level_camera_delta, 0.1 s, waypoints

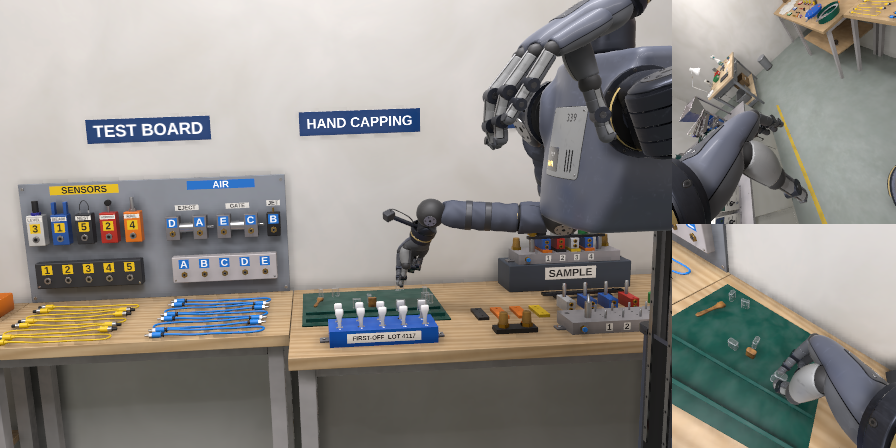R 157 428 1581, -23 97 -12, -13 9 99, 1, tips 15 34 124, 16 57 126, 7 44 66, -10 41 58, -21 40 52. L 220 20 631, 0 100 0, 100 0 4, 96, tips 15 12 123, 21 -106 124, 4 -106 125, -13 -107 122, -28 -104 102. Base. Camera 505, -1 17 99, 100 4 0

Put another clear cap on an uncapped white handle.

R474479428492503499499t501509497i501491497m500500498r500500500l500500499 L501500499 B500500500
